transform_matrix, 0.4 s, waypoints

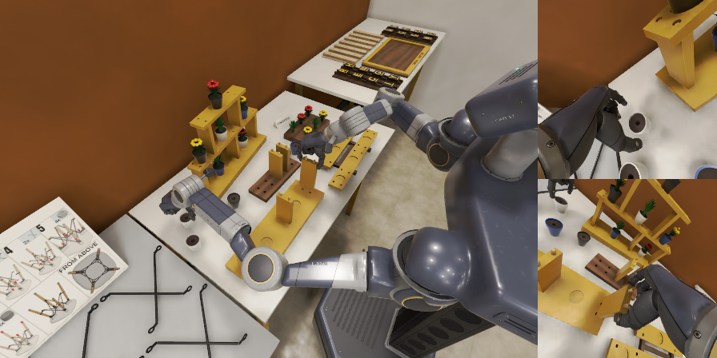R 459 -103 184, 0 0 -100, 100 -4 0, 36, tips 15 10 124, 15 77 125, 6 45 62, -10 43 56, -22 42 51. L 756 247 80, -1 -1 -100, -100 0 1, 50, tips 15 -2 124, 15 -91 126, 6 -44 74, -10 -40 66, -22 -39 59. Base. Camera 202 530 846, 37 -55 -74, -84 -54 -2
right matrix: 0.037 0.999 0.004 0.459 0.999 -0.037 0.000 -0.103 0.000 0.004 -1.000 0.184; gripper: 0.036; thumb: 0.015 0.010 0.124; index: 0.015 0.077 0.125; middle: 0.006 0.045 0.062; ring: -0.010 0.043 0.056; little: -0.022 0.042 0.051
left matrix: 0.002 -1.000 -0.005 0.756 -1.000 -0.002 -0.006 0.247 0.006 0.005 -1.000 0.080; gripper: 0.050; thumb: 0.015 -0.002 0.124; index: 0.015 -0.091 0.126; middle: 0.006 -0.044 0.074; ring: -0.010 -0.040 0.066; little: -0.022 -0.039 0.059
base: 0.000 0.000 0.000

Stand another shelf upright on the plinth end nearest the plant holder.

right matrix: 0.048 0.999 0.002 0.460 0.999 -0.048 0.001 -0.105 0.001 0.002 -1.000 0.156; gripper: 0.021; thumb: 0.016 0.029 0.122; index: 0.017 0.057 0.121; middle: 0.006 0.045 0.063; ring: -0.010 0.044 0.055
left matrix: 0.002 -1.000 -0.005 0.756 -1.000 -0.002 -0.005 0.247 0.005 0.005 -1.000 0.080; index: 0.015 -0.091 0.125; middle: 0.006 -0.043 0.074; ring: -0.010 -0.041 0.065; little: -0.021 -0.039 0.059
